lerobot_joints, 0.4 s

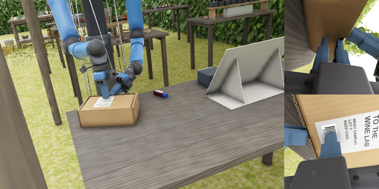R joints -16 15 87 0 -99 -51, 523 -87 97, 5 2 -100, 92 -39 3, 0. L joints -21 -8 82 79 -31 12, 471 -51 68, 57 -75 -34, 35 -15 93, 14. Torso joints 768. Base. Camera 1612 -206 536, -89 24 -39, 30 95 -11
{"right_j1.pos": -16.0, "right_j2.pos": 15.2, "right_j3.pos": 86.7, "right_j4.pos": 0.3, "right_j5.pos": -99.0, "right_j6.pos": -51.1, "right_grip.pos": 0, "left_j1.pos": -20.7, "left_j2.pos": -8.0, "left_j3.pos": 82.0, "left_j4.pos": 78.5, "left_j5.pos": -30.6, "left_j6.pos": 12.2, "left_grip.pos": 15, "t1.pos": 767.9, "forward.pos": 0.0, "left.pos": 0.0, "turn_left.pos": 0.0}

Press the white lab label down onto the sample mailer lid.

{"right_j1.pos": -16.6, "right_j2.pos": 14.4, "right_j3.pos": 86.2, "right_j4.pos": 0.4, "right_j5.pos": -97.8, "right_j6.pos": -50.5, "right_grip.pos": 0, "left_j1.pos": -20.6, "left_j2.pos": -7.8, "left_j3.pos": 81.7, "left_j4.pos": 78.5, "left_j5.pos": -30.7, "left_j6.pos": 12.1, "left_grip.pos": 15, "t1.pos": 767.8, "forward.pos": 0.1, "left.pos": 0.1, "turn_left.pos": 0.0}
